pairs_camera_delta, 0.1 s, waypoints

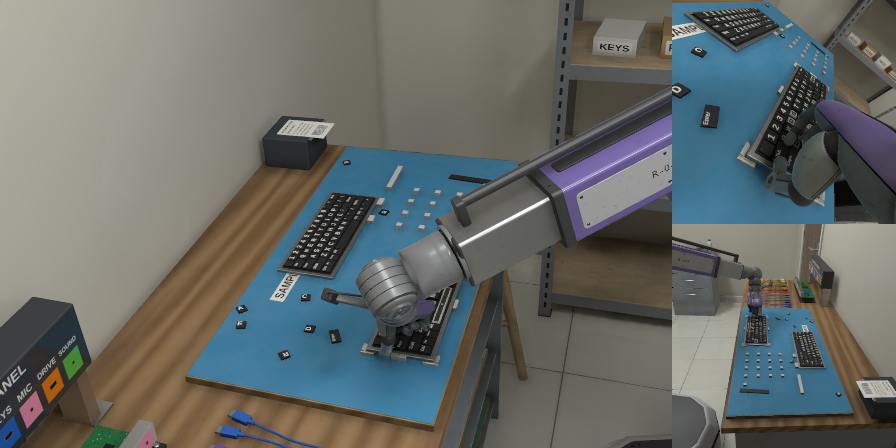R 91 188 1270, -1 82 57, 36 -53 77, 3, tips 18 30 105, 18 64 105, 7 32 69, -8 28 64, -17 31 56. Base. Camera 872, -8 -84 -54

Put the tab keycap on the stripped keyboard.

rotation rx=+0.1 ry=-0.2 rz=-0.3 grip=-1 thumb thumb_x=+0 thumb_y=+1 thumb_z=-1 index index_x=+0 index_y=+0 index_z=+0 middle middle_x=+0 middle_y=+0 middle_z=+0 ring ring_x=+0 ring_y=+0 ring_z=-1 little little_x=+1 little_y=+0 little_z=+1 | base forward=+0 left=-1 turn_left=-0.1
